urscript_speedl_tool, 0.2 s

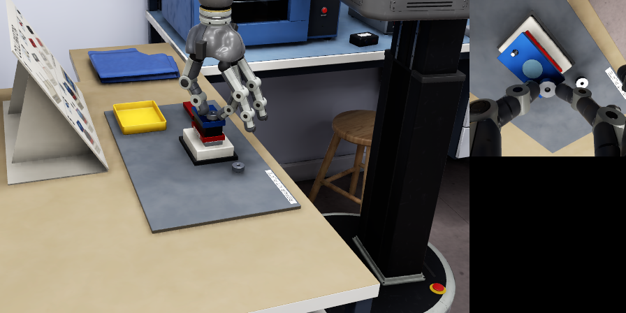R -26 498 1148, 0 100 0, 91 0 -42, 19, tips 0 -22 176, 30 95 176, 0 20 178, -30 94 176. Camera 1458, 2 47 88, 100 -3 0

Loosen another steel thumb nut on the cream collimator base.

speedl(in_tool([0.002, 0.000, -0.002, 0.00, 0.00, -1.48]), a=5)
rq_move(248)
set_thumb([0.000, 0.000, 0.000])
set_index([0.000, 0.000, 0.000])
set_middle([0.000, 0.000, 0.000])
set_ring([0.000, 0.000, 0.000])
